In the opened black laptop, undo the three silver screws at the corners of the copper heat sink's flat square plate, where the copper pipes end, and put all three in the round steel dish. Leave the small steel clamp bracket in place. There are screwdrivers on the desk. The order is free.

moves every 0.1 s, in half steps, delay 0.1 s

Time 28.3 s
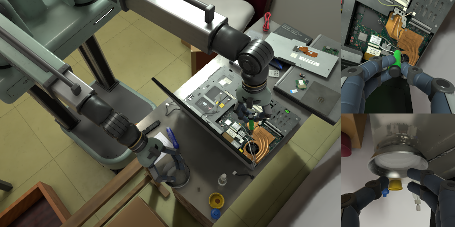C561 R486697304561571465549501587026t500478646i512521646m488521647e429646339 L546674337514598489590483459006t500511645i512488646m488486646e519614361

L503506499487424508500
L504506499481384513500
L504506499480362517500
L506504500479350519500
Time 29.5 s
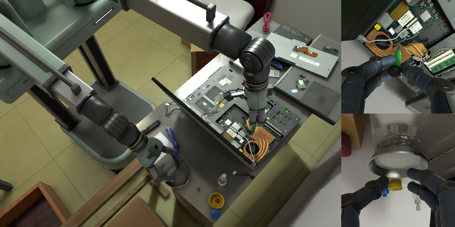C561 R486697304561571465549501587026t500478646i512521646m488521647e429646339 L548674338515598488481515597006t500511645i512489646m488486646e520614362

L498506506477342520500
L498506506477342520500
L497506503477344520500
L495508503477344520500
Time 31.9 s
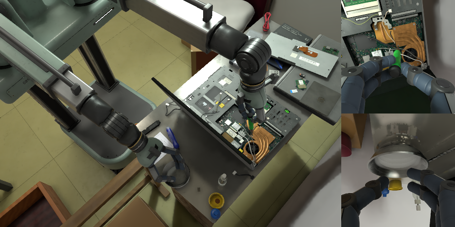C561 R486697304561571465549501587026t500478646i512521646m488521647e429646339 L545674338514598488532484407006t500511645i512488646m488486646e518614362

L503500505523650482500
L503500505523654480500
L504500506523656480500
L505500504523656482500
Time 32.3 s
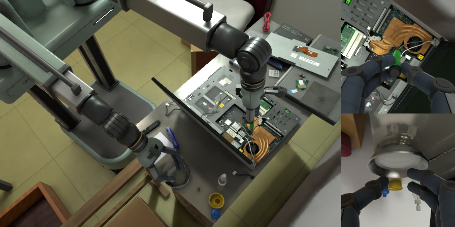C561 R486697304561571465549501587026t500478646i512521646m488521647e429646339 L546674339514598488451497413006t500511645i512488646m488486646e518614363

L506500502523656482500
L506500500523654482500
L504498499521654480500
L504498499521656480500
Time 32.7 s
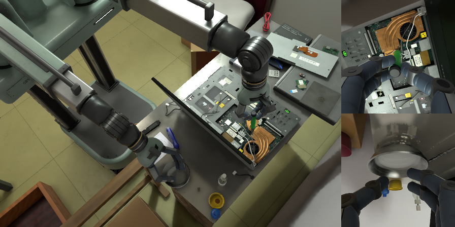C561 R486697304561571465549501587026t500478646i512521646m488521647e429646339 L547674339514598488402512483006t500511645i512488646m488486646e519614363

L505498497523656480500
L503498497523656480500
L504498495523656480500
L502500494523656482500
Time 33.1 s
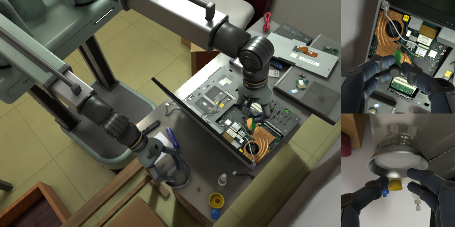C561 R486698304561571465549501587026t500478646i512521646m488521647e429646339 L547674339515598488427519566006t500511645i512488646m488486646e519614362

L500500494523656482500
L499500496523654480500
L497500495523654480500
L497500495523656480500
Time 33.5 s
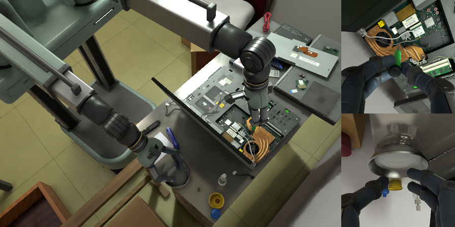C561 R486697304561571465549501587026t500478646i512521646m488521647e429646339 L547674338514598488507511599006t500511645i512488646m488486646e520614362

L495500496523656480500
L495500496523656482500
L494500498523656482500
L494500500523656480500
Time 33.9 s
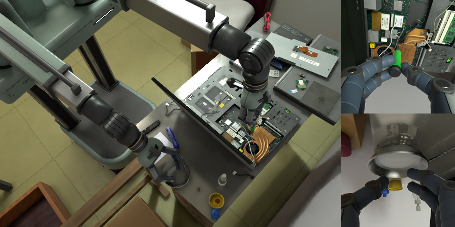C561 R486698304561571465549501587026t500478646i512521646m488521647e429646339 L547674337514598488581495558006t500511645i512488646m488486646e519614361

L496500501523656480500
L495500503521648481500
L497500501515606486500
L497500501509558492500
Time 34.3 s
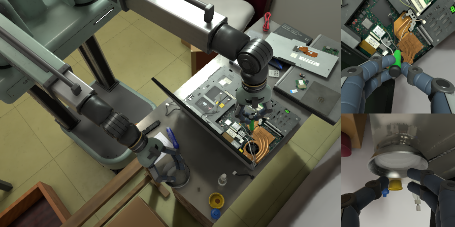C561 R486698304561571465549501587026t500478646i512521646m488521647e429646339 L546674337514598488595483475006t500511645i512488646m488486646e518614361

L500500500503522497500
hold
L500500500
hold
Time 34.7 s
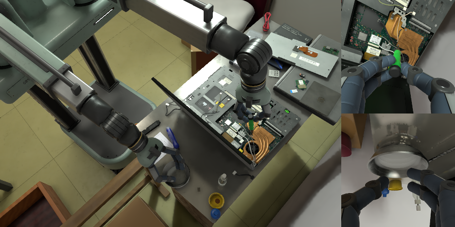C561 R486697304561571465549501587026t500478646i512521646m488521647e429646339 L546674338514598488589482459006t500511645i512488646m488486646e518614361

L500502500497480503500
L503504499491444508500
L505506497486404512500
L505504497482374515500
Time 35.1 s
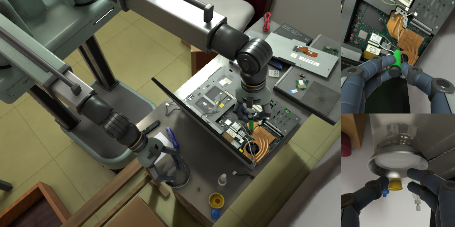C561 R486697304561571465549501587026t500478646i512521646m488521647e429646339 L546674337514598488597484483006t500511645i512488646m488486646e519614361

L506504500479356519500
L506504500479348520500
L506504502477344520500
L506504502477342520500
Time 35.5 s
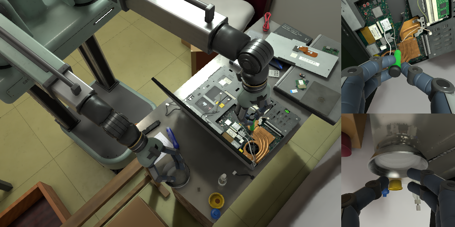C561 R486697304561571465549501587026t500478646i512521646m488521647e429646339 L547674337514598488585494552006t500511645i512489646m488486646e519614361

L505504504477342520500
L504506506477342520500
L503506505477344520500
L503506505477344520500
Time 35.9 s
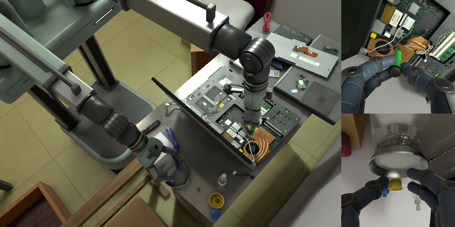C561 R486697304561571465549501587026t500478646i512521646m488521647e429646339 L547674338514598488514510599006t500511645i512489646m488486646e520614362

L501506504477342520500
L500506506477342520500
L498506506477342520500
L498506506477344520500
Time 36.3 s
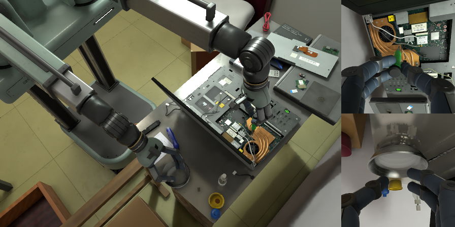C561 R486697304561571465549501587026t500478646i512521646m488521647e429646339 L547674339515598488432519571006t500511645i512489646m488486646e519614362

L497506503477344520500
L495506503477344520500
L496506501477342520500
L494506498477342520500
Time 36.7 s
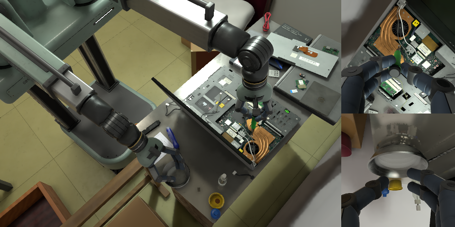C561 R486697304561571465549501587026t500478646i512521646m488521647e429646339 L547674339515598488401513490006t500511645i512489646m488486646e519614363

L495506496477342520500
L495506496477342520500
L497506497477344520500
L497506495477344520500
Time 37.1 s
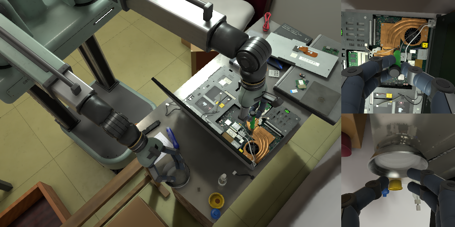C561 R486697304561571465549501587026t500478646i512521646m488521647e429646339 L546675339515598488445498416006t500511645i512489646m488486646e518614363

L500506494477344520500
L500504494477342520500
L502504494480368517500
L501506496488416511500t500486493m500514494
